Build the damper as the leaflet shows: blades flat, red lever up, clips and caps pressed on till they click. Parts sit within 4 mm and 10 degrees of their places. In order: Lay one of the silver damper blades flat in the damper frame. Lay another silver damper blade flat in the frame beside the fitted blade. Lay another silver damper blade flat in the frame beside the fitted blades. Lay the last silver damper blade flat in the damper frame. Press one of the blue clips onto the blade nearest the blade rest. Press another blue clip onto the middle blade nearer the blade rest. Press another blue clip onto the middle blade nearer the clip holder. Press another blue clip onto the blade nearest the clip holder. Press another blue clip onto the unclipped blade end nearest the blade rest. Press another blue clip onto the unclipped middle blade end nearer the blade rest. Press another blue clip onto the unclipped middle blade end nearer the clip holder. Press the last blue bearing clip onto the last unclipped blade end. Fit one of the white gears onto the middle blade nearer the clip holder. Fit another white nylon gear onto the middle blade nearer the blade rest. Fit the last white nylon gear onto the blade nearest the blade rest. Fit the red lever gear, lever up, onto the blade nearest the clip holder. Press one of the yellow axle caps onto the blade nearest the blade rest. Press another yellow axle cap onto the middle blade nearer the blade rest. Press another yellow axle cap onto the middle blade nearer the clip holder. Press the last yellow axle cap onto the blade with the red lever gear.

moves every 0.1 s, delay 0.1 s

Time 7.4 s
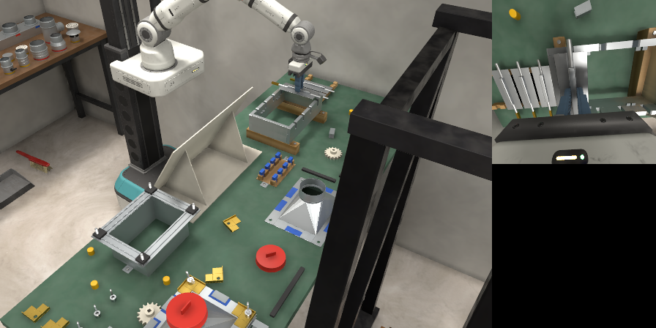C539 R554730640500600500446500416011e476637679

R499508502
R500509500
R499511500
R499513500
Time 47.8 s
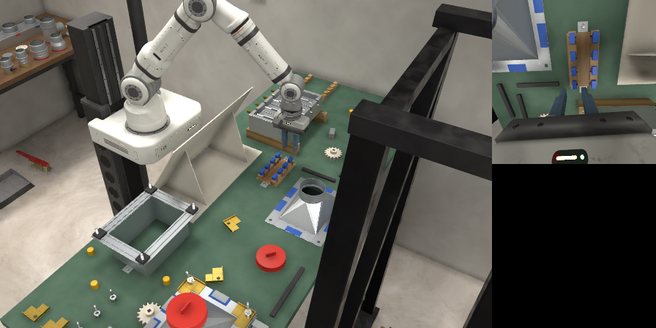C539 R540743563501600499414501551028e473622582

R500513502
R500508500
hold
hold
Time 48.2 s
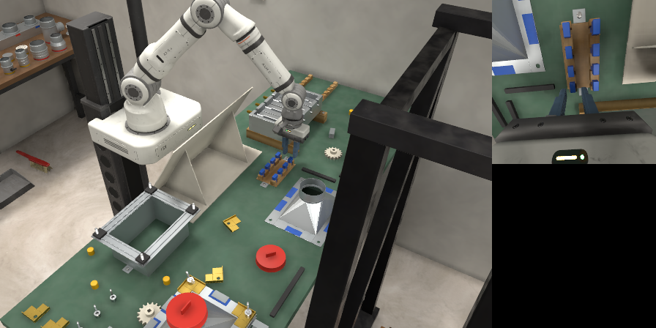C539 R540750564500600500416499554028e477625581

hold
hold
hold
R500505500
R500511499
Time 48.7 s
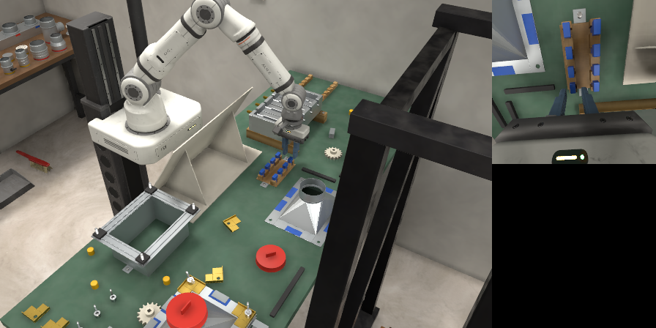C539 R540750564500600500416500554028e477625581

R501513499
R501511498
R500506499
R500502500
